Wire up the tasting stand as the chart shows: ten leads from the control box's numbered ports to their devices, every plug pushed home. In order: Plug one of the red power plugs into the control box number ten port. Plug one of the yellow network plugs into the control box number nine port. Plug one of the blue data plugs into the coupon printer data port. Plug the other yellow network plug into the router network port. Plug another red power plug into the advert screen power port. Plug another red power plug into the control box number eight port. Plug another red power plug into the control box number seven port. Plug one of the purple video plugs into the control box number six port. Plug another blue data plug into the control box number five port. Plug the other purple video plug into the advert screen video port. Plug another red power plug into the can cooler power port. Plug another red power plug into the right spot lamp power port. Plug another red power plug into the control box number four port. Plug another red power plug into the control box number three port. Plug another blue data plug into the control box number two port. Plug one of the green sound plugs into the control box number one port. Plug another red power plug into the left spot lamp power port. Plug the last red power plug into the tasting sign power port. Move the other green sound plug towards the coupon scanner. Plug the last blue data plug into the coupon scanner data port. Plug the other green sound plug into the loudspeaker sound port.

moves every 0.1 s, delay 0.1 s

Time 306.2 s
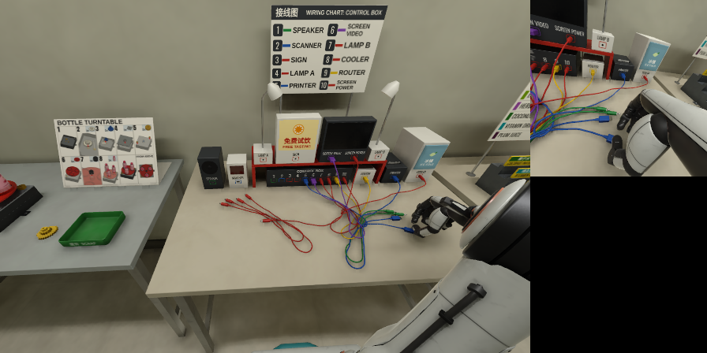C537 R633647376470594515544499590003t524548655i526583657m509562605r486557594l469555585e566542284 E497537

Rt500504500i500495500
Rt500504500i500495500
Rt500504500i500495500
Rt500504500
Rt500505500
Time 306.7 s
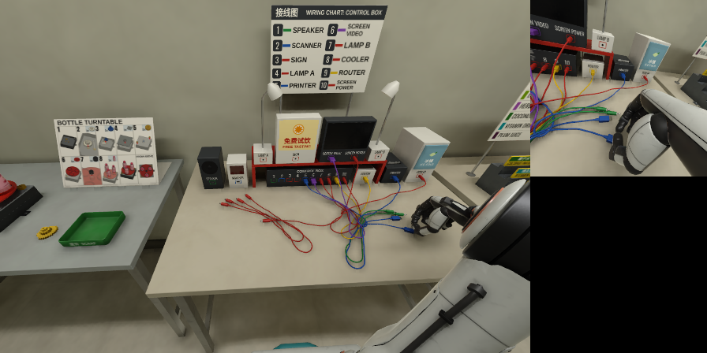C537 R633647376470594515544499590000t525554655i526576657m509562605r486557594l469555585e566542284 E497537

Rt500500499
Rt500502498i501497498m500500498r500500498l501500498
Rm500500496r500500496l501501496
Rm500500495r500500496
Rm500500495r500501496l500501497
Rm500500496r500501497l500501497
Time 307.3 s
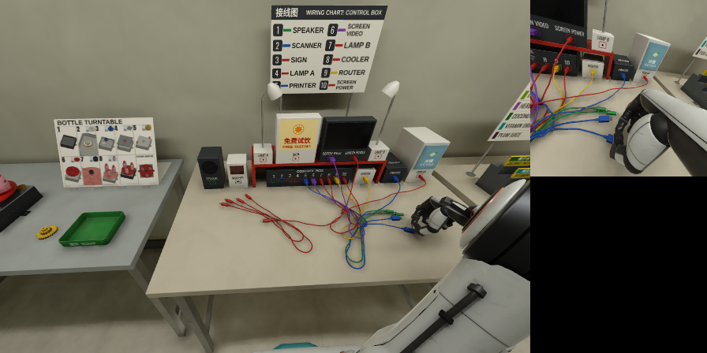C537 R633647376470594515544499590000t524556654i527574657m509562602r486557591l470556582e566542284 E497537

Rr500501497
hold
Rm500500499
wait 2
Rt500501499i500499499
Rt500495500i499506500m500500503r500500503l501499502
Rt500488501i498515500m500498505r500498504l501498504
Rt500485502i498517500m500498506r500498505l501499506
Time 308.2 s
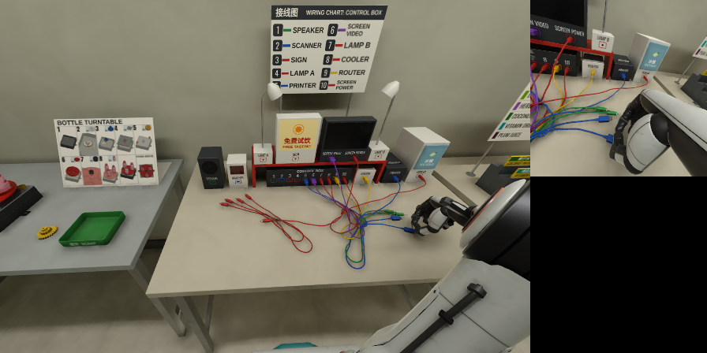C537 R633647376470594515544499590000t524555654i527575656m509562598r486558587l469557579e566542284 E497537

Rt500489501i498512500m500499504r500500503l500499503
Rt500495500m500501503r500500503l500500502
Rt500499499m500502502r500501502
hold
hold
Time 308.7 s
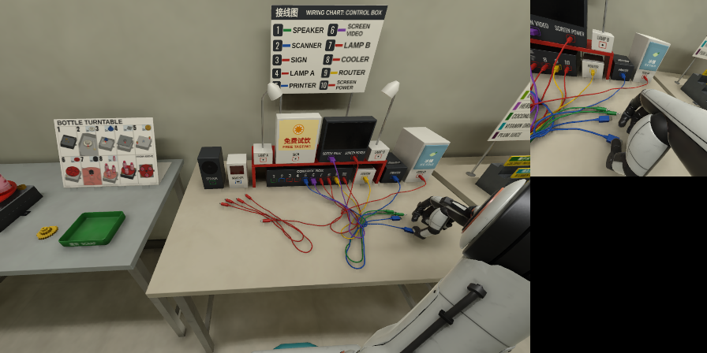C537 R633647376470594515544499590015t524541655i524592657m509561604r486556593l470555584e566542284 E497537

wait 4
R499501498
R499502498
R500502498
R500502498
R499502498499500500500
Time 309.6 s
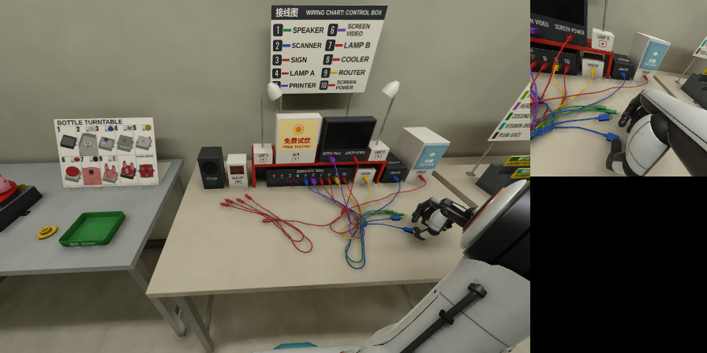C537 R633648375471594515544499590015t524541655i524593657m509562605r486557594l470555584e566542284 E497537

R499502498
hold
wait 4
R498499500
hold
hold
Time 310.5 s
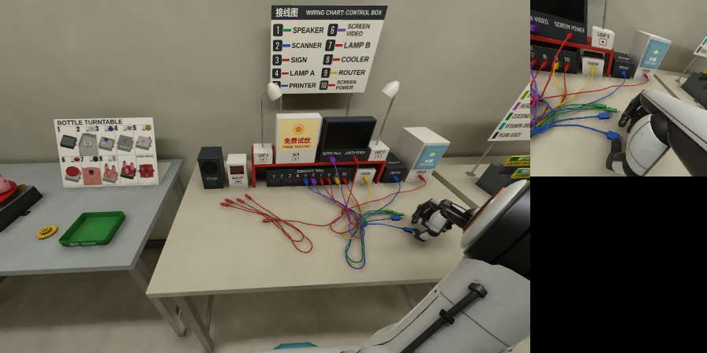C537 R633649375470594514544500590015t524541655i524593657m509562605r486557594l470555584e566542284 E497537

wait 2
R500502500
R500505500
R500505501
R500504501
R500504500501500500500
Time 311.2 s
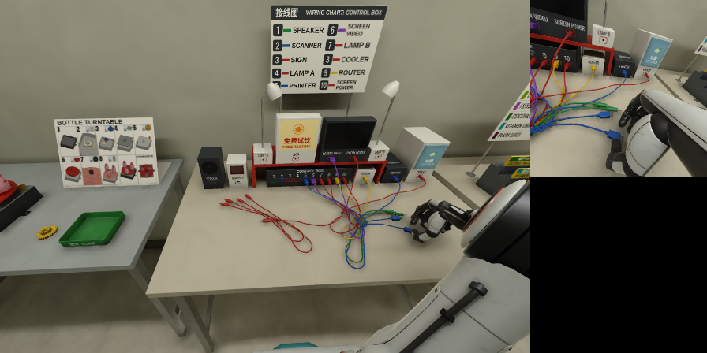C537 R633651375470594514544500590015t524541655i524593657m509562605r486557594l470555584e567543284 E497537

R499504500
R499504500
R499504500
R500503499
R500503499
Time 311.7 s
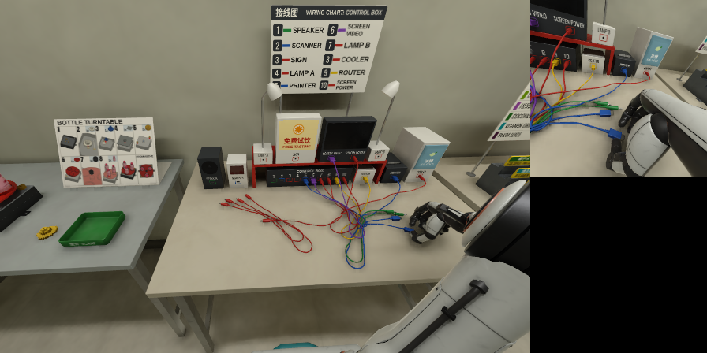C537 R633653376470594515544500590015t524541655i524593657m509562605r486557594l470555584e568543285 E497537

R500503500
R499503500
hold
hold
R499499500
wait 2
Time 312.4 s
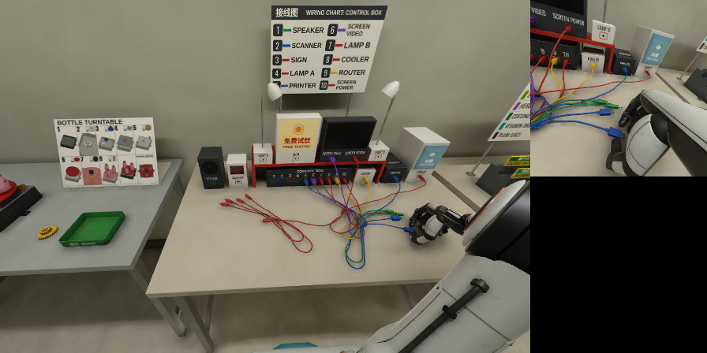C537 R633655376470594515544500590015t524541654i524593656m509562605r486557594l470555584e569544286 E497537

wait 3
Rt500505500i501495500
R499500499
Ri501495500
Rt500502500i500495500
Ri500495500
Rt499502500i500495500
